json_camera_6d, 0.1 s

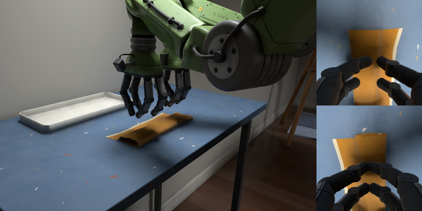R 39 -15 776, -2 95 30, 78 20 -59, 0, tips 19 -7 147, 18 5 147, -18 6 147, -18 -6 147. L -39 13 679, -3 95 30, -79 -21 58, 5, tips 19 18 147, 18 -4 146, -18 -22 146, -18 20 146. Base. Camera 1148, 3 -95 -30
{"right": {"position": [0.039, -0.015, 0.776], "rotation": [0.620, -0.219, 0.753, 0.784, 0.203, -0.587], "gripper": 0.000, "thumb": [0.019, -0.007, 0.147], "index": [0.018, 0.005, 0.147], "middle": [-0.018, 0.006, 0.147], "ring": [-0.018, -0.006, 0.147]}, "left": {"position": [-0.039, 0.013, 0.679], "rotation": [-0.617, 0.218, -0.756, -0.786, -0.208, 0.582], "gripper": 0.005, "thumb": [0.019, 0.018, 0.147], "index": [0.018, -0.004, 0.146], "middle": [-0.018, -0.022, 0.146], "ring": [-0.018, 0.020, 0.146]}, "base": [0.000, 0.000, 0.000]}

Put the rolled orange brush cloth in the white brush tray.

{"right": {"position": [0.039, -0.015, 0.776], "rotation": [0.620, -0.219, 0.753, 0.784, 0.203, -0.587], "gripper": 0.000, "thumb": [0.019, -0.003, 0.145], "index": [0.018, -0.001, 0.144], "middle": [-0.018, -0.001, 0.144], "ring": [-0.018, 0.000, 0.144]}, "left": {"position": [-0.040, 0.013, 0.679], "rotation": [-0.617, 0.218, -0.756, -0.786, -0.208, 0.581], "gripper": 0.002, "thumb": [0.019, 0.013, 0.147], "index": [0.018, -0.004, 0.147], "middle": [-0.018, -0.017, 0.146], "ring": [-0.018, 0.016, 0.146]}, "base": [0.000, 0.000, 0.000]}
